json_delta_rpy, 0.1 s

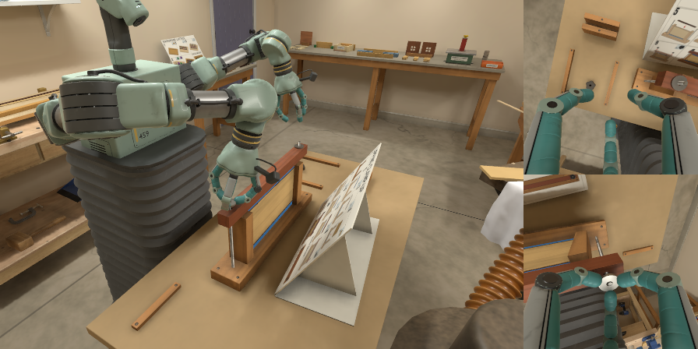R 467 -138 229, -20 -20 -96, -58 -76 29, 23, tips 0 -22 132, 17 9 133, -15 8 133. L 399 365 268, 29 11 -95, 69 -71 13, 57, tips 0 36 147, 32 -18 147, -31 -18 147. Base. Camera 837 -619 651, -44 75 -50, 86 50 0

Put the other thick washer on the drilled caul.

{"right": {"position": {"x": -0.3, "y": -0.4, "z": -0.3}, "grip": 0.05}}
